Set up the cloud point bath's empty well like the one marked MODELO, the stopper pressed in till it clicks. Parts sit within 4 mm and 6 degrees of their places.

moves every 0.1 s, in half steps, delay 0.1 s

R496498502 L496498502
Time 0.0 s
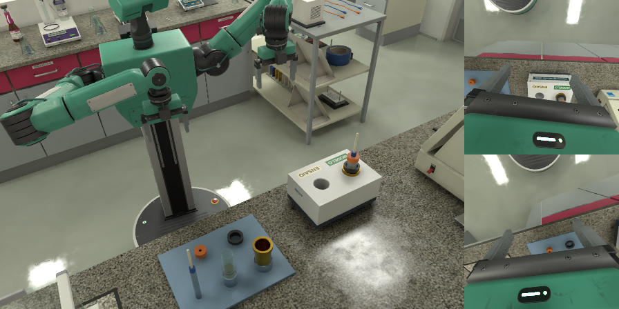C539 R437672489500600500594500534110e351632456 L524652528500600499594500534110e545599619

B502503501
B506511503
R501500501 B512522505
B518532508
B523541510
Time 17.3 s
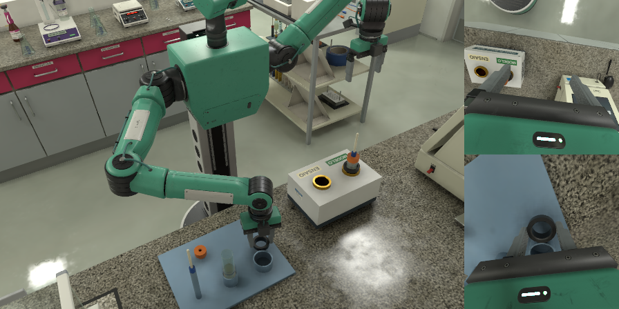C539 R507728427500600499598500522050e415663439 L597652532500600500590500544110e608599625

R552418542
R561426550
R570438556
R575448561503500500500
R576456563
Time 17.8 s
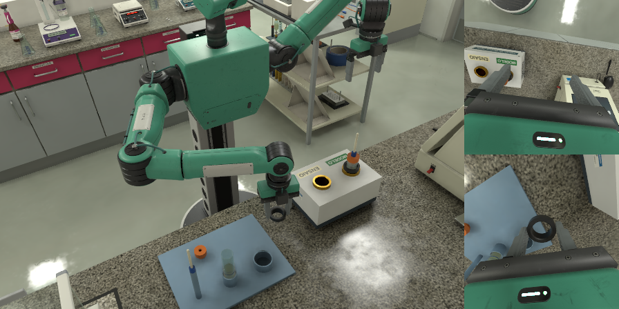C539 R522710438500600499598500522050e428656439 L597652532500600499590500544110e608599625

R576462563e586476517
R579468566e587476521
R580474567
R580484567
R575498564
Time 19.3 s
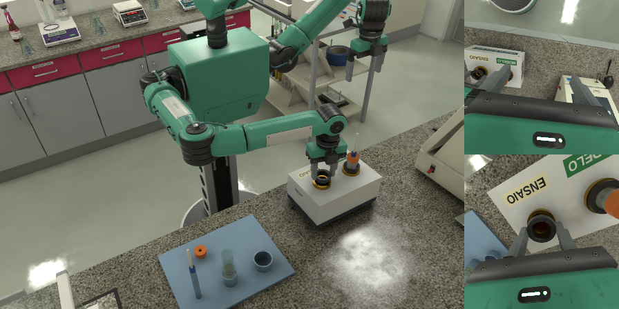C539 R558703467500600500598500522050e466651449 L597652532500600499590500544110e608599625

R496514501
R496512501
R497510503
R499508501
hold
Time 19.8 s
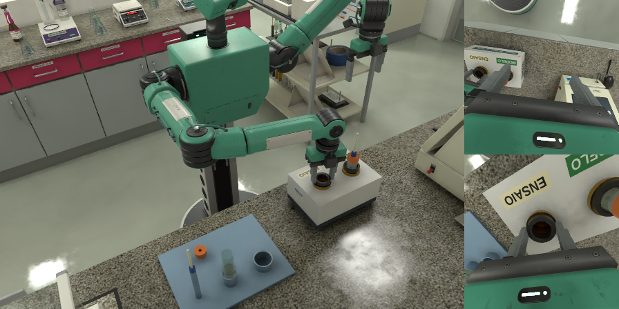C539 R558706467500600500598500522050e466653449 L597652532500600499590500544110e608599625

hold
hold
R496502501500500500518
hold
hold
hold
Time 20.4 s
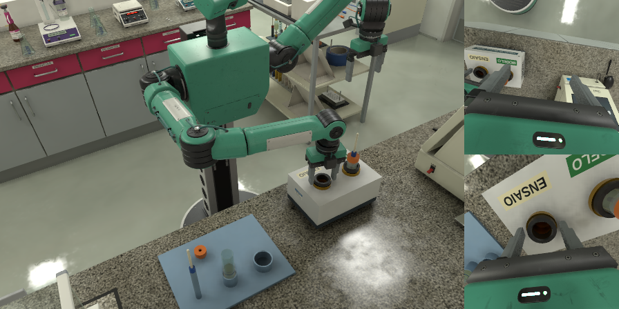C539 R558707467499600500598501522068e466653449 L597652532500600499590500544110e608599625

R497486500
R497468500
R486456491
R470454476
R451458458499500499490
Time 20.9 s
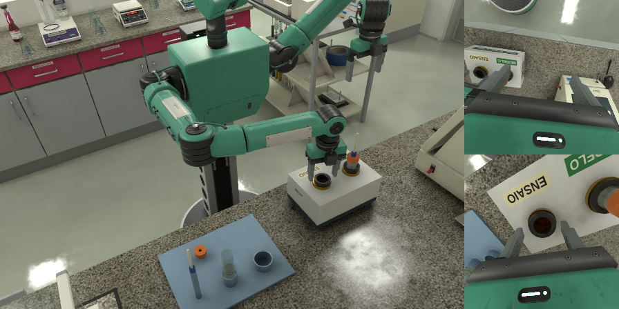C539 R557702466499600500598501522068e465650449 L597652532500600499590500544110e608599625

R433466445
R422474436
R420482433
R422488433
R422492433
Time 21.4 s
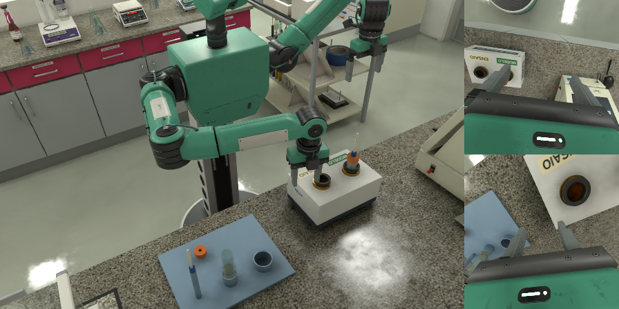C539 R539694450500600500598500522058e446647442 L597652532500600499590500544110e608599625

R420494433
R420498433
R421500431
R422502433
R421504434
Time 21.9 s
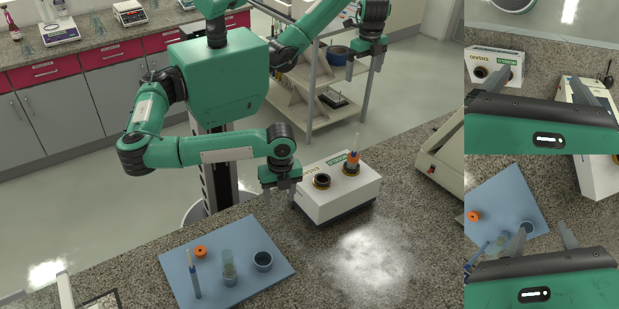C539 R518693431500600500598500522058e425648439 L597652532500600499590500544110e608599625

R421508434e439506501
R421510431e446504503
R422512433500500500500e447510505
R422516436e453512505
R424522437e459514505
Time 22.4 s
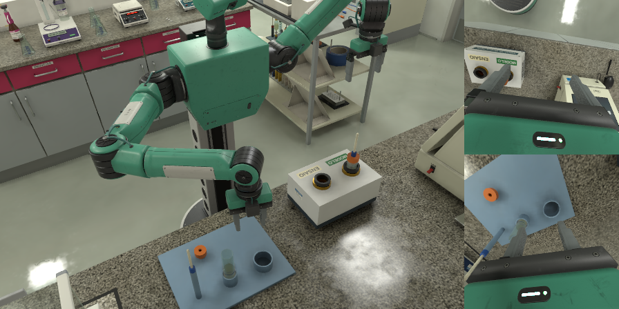C539 R497695412500600500597500522058e408650440 L597652532500600499590500544110e608600625

R437526446e467512506
R456526464e483512502
R475520482
hold
R499500501
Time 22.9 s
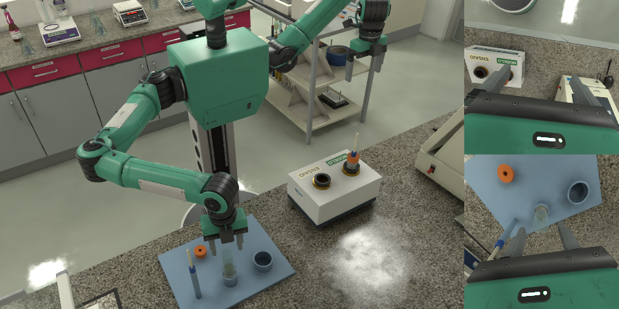C539 R483702399500600500598500522058e399654441 L597652532500600499590500544110e608600625

hold
hold
R499514501
R500528500
R499532501
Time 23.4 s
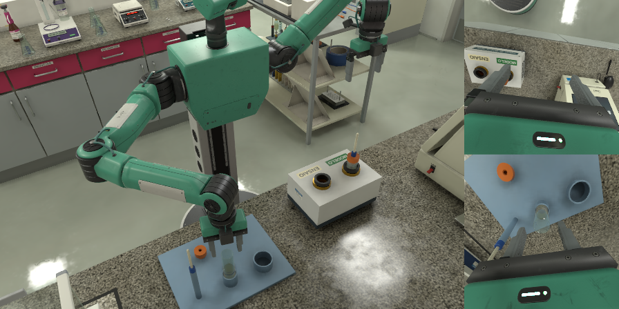C539 R483704399500600500598500522058e399654441 L597652532500600499590500544110e608600625

R500526503
R498518504
R499510501
R499504501500500500500
R499500501
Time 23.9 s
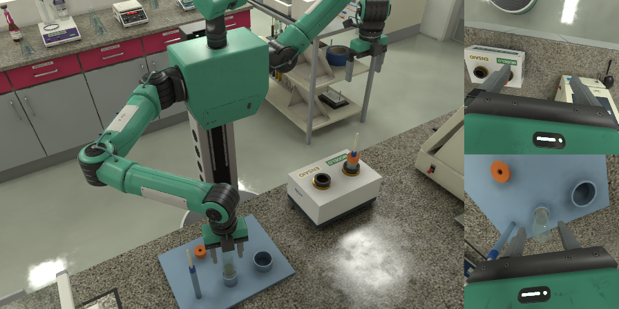C539 R483710399500600500598500522058e399657441 L597652532500600499590500544110e608600625

R499498501500500500467
hold
R499498501
hold
hold
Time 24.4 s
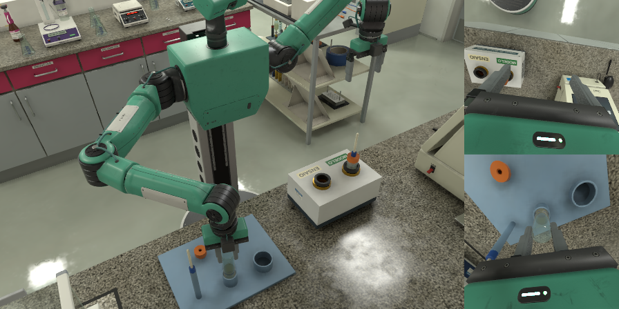C539 R483711399500600500598500522032e399657441 L597652532500600499590500544110e608600625

hold
R499480501
R499458501500500500504
R499432501
R501416504
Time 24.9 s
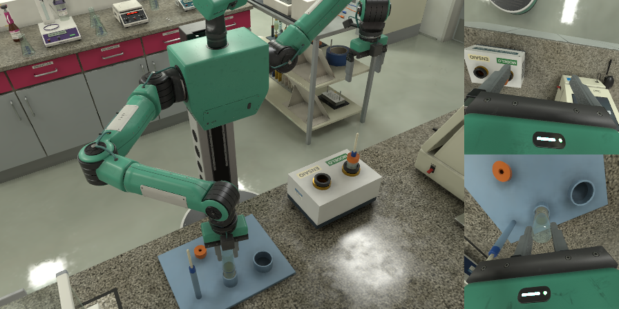C539 R483707399500600500598500522032e399656441 L597652532500600500590500544110e608600625

R513412515
R528418528
R547428546
R562436559e548464497
R569450564e554468497
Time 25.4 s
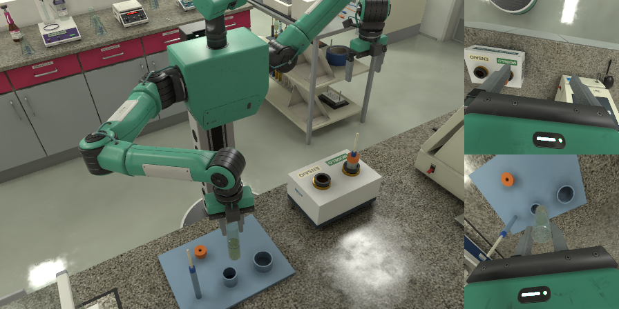C539 R491683406500600500597500522032e407644440 L597652532500600500590500544110e608600625

R573458568e558472498
R575466570e564480499
R576472571e568484500
R577476573
R577478573
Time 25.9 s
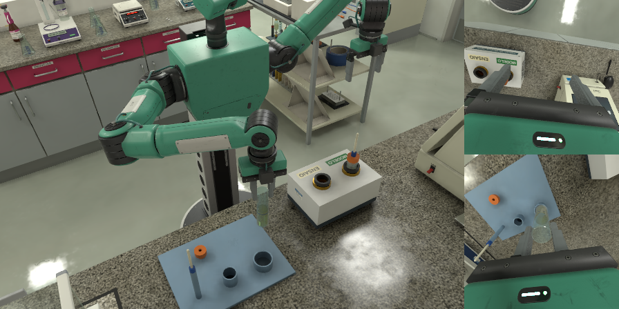C539 R512674425500600500598500522032e424638441 L597652532500600499590500544110e608599625

R576482574
R576486574
R576490571
R577492573
R579496574
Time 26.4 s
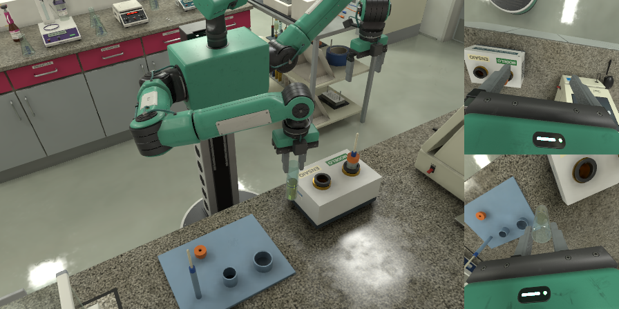C539 R535670446499600500598501522032e446635444 L597652532500600499590500544110e608599625

R576498574e581488529
R573504571
R565510565
R547518546
R527520527
